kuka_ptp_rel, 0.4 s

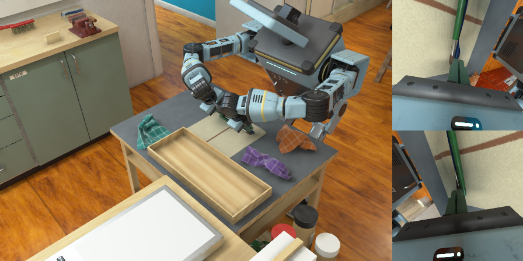R joints 125 21 -90 82 121 -106 -24, 464 -89 883, -53 0 -85, 85 0 -53, 2. L joints 133 19 -101 82 -52 100 -28, 463 79 883, -53 1 -85, -85 1 53, 2. Torso joints 309. Base. Camera 1425 945 1890, -48 -62 -62, -76 65 -6

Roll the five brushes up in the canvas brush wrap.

R: PTP_REL {A1 2.25, A2 -1.05, A3 -3.56, A4 -3.03, A5 1.77, A6 0.94, A7 -3.11}
R: GRIP(3.8)
L: PTP_REL {A1 0.50, A2 -1.21, A3 -1.19, A4 -3.06, A5 0.53, A6 0.49, A7 -2.10}
L: GRIP(3.7)
